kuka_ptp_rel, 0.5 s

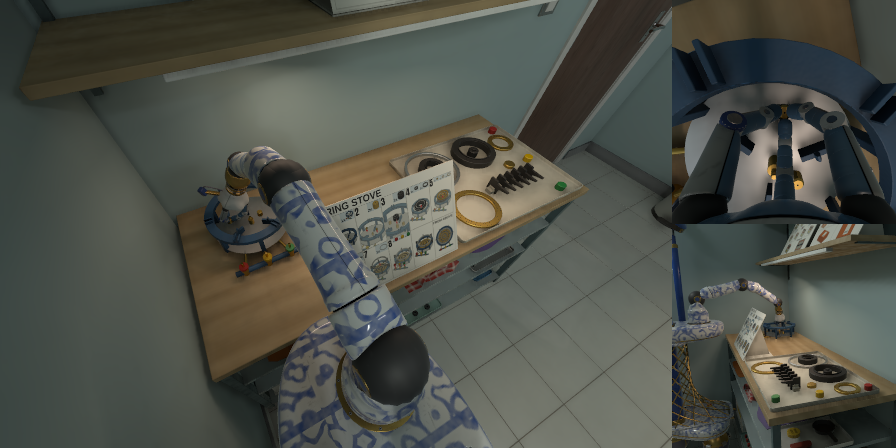R joints -4 69 5 55 21 44 40, 720 158 846, 19 35 -92, 68 -72 -13, 9, tips 0 -12 146, 11 6 146, -11 8 147. Torso joints 581. Base. Camera 7 116 1598, 55 -28 -79, -46 -89 0

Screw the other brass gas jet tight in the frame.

PTP_REL {A1 -4.47, A2 0.46, A3 -9.96, A4 -0.49, A5 11.99, A6 2.07, A7 49.34}
GRIP(8.1)
SET_middle({middle_x -0.2, middle_y -1.2, middle_z -0.5})
SET_base({forward 0.1, left 0.1, turn_left 0.06})
